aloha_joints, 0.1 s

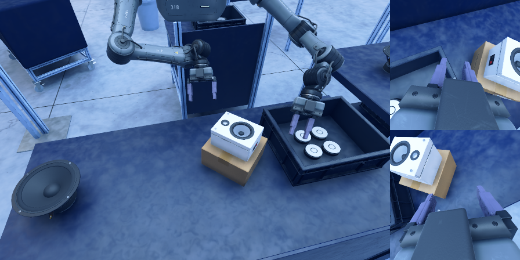R joints 66 9 -118 115 63 -103 67, 409 47 192, 73 3 -69, -11 -98 -16, 94. L joints 22 51 -14 88 -52 -17 60, 628 387 201, 69 -30 -66, -36 -93 5, 38. Torso joints 415. Base. Camera 1151 37 788, -68 -2 -73, -1 100 -2
[0.390, 0.890, -0.239, 1.539, -0.909, -0.302, 1.054, 0.40, 1.146, 0.159, -2.055, 2.004, 1.093, -1.806, 1.174, 1.00, 0.415, 0.000, 0.000, 0.000]

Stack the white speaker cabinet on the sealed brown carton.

[0.362, 0.905, -0.217, 1.555, -0.885, -0.318, 1.073, 0.83, 1.189, 0.154, -2.110, 2.050, 1.099, -1.801, 1.198, 1.00, 0.414, 0.000, 0.000, 0.000]
